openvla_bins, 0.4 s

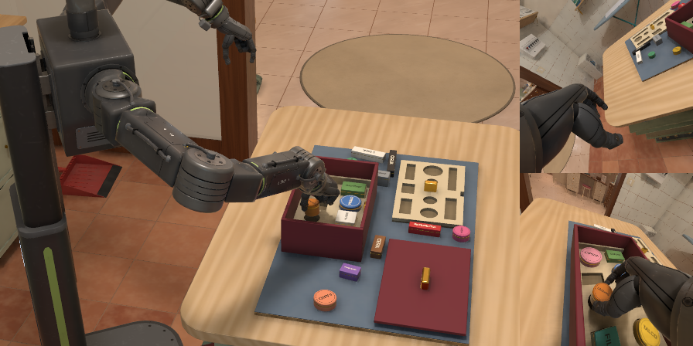R 118 68 1933, -19 69 70, 76 -35 55, 18, tips 13 17 104, 13 59 105, 6 38 52, -9 35 47, -18 35 43. L -52 -294 2238, 2 84 54, -99 8 -9, 32, tips 13 -8 104, 12 -70 106, 5 -37 62, -9 -34 55, -18 -33 50. Base. Camera 1180, -2 -84 -54

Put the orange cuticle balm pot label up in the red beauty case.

128 129 129 127 128 127 9 128 128 128 128 128 128 128 128 128 128 128 128 128 128 128 128 128 128 128 128 128 102 128 128 128 128 128 128 128 128 128 128 128 128 128 128 128 128 128 128
